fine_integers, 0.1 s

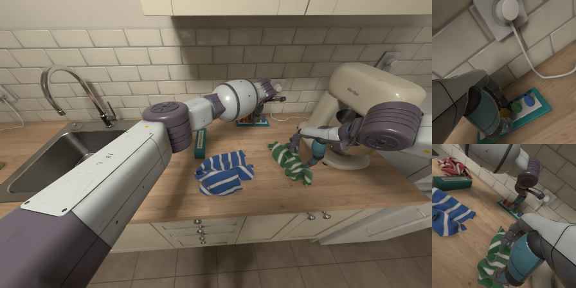R 522 -360 1029, 0 1 -100, 98 17 0, 57, tips 21 19 154, 30 97 154, 6 96 154. L 895 -292 946, 1 0 -100, -100 6 -1, 29, tips 22 -32 153, 30 -82 155, 6 -81 154. Base. Head -5 45. Camera 195 -7 1448, 70 -6 -71, -9 -100 0
52231,-35964,102927,-20112,-23990,-101,5676,2140,1921,15361,2994,9654,15438,571,9620,15423,89473,-29225,94628,-21436,22860,-100,2881,2187,-3214,15295,2974,-8185,15455,568,-8086,15433,0,0,0,-860,7855

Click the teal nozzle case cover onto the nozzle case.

52230,-35966,102930,-20113,-23991,-102,5676,2149,1932,15363,2999,9651,15442,566,9629,15409,89470,-29229,94633,-21437,22860,-101,3182,2183,-3208,15295,2972,-8468,15459,570,-8490,15437,-1,-11,2,-862,7848
